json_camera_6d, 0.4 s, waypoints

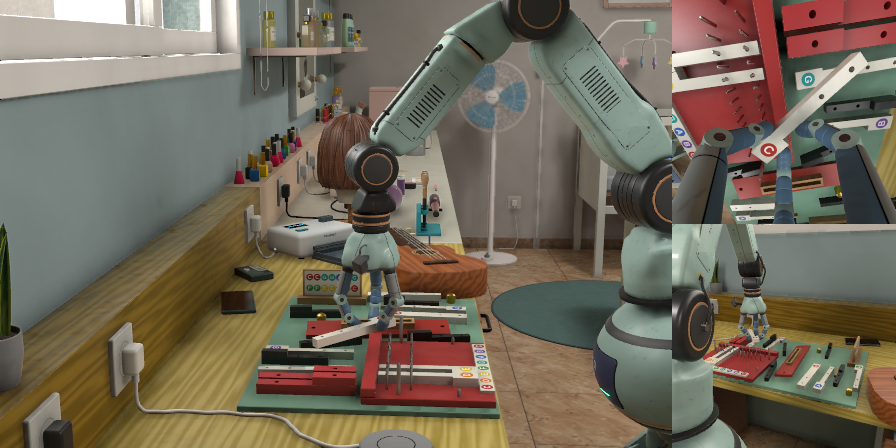R 56 155 1436, 0 98 20, -73 -13 67, 29, tips 0 -23 146, 19 12 147, -20 11 145. Base. Camera 521, -1 -98 -20
{"arm": {"position": [0.056, 0.155, 1.436], "rotation": [-0.681, 0.150, -0.717, -0.733, -0.135, 0.667], "gripper": 0.029, "thumb": [0.000, -0.023, 0.146], "index": [0.019, 0.012, 0.147], "middle": [-0.020, 0.011, 0.145]}, "base": [0.000, 0.000, 0.000]}

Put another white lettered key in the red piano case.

{"arm": {"position": [0.132, 0.172, 1.350], "rotation": [-0.928, 0.081, -0.365, -0.374, -0.174, 0.911], "gripper": 0.026, "thumb": [0.000, -0.020, 0.145], "index": [0.019, 0.012, 0.147], "middle": [-0.018, 0.008, 0.144]}, "base": [0.000, 0.000, 0.000]}
